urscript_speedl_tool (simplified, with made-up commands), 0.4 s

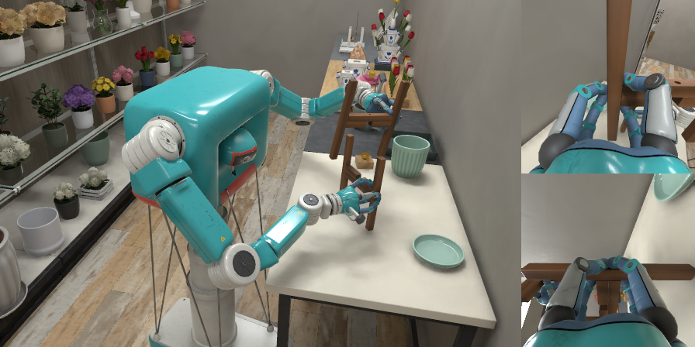R 338 631 1023, 94 1 35, -25 71 65, 25, tips 0 -7 121, 7 0 122, 0 32 122, -31 0 123. L 395 447 1152, 32 10 -94, -57 -77 -27, 25, tips 0 31 122, 7 0 122, 0 -7 122, -31 0 122. Base. Camera 763, 1 48 88, 100 -1 0

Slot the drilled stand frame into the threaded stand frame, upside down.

right: speedl(in_tool([0.001, -0.001, 0.002, 0.01, 0.00, 0.02]), a=5)
right: rq_move(234)
right: set_thumb([0.000, 0.000, 0.000])
right: set_index([0.000, 0.000, 0.000])
right: set_middle([0.000, 0.000, 0.000])
right: set_ring([0.000, 0.000, 0.000])
left: speedl(in_tool([-0.084, -0.098, 0.016, -0.09, 0.17, 0.20]), a=5)
left: rq_move(234)
left: set_thumb([0.000, 0.000, -0.002])
left: set_index([0.002, 0.000, 0.000])
left: set_middle([0.000, 0.000, 0.003])
left: set_ring([0.000, 0.000, 0.000])
set_base([0.000, 0.000, 0.000])
